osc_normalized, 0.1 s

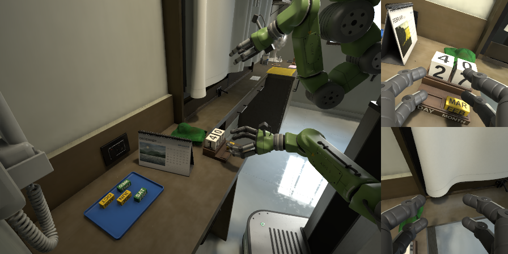R 379 -279 358, 68 -39 -62, -50 -86 0, 50, tips 19 -33 146, 18 33 146, -18 33 146, -18 -33 147. L 371 -63 81, 93 -24 -27, -18 -96 24, 50, tips 18 33 147, 18 -33 147, -18 -32 146, -18 33 146. Camera 413 555 505, 17 -84 -51, -98 -20 0

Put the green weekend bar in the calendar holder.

[0.000, 0.000, 0.000, 0.000, 0.000, 0.000, 0.20, 0.000, 0.000, 0.000, 0.000, 0.000, 0.000, 0.000, 0.000, 0.000, 0.000, 0.000, 0.000, 0.001, 0.099, 0.011, -0.152, 0.050, 0.123, 0.21, 0.000, 0.000, 0.000, 0.000, 0.000, 0.000, 0.000, 0.000, 0.000, 0.000, 0.000, 0.000]
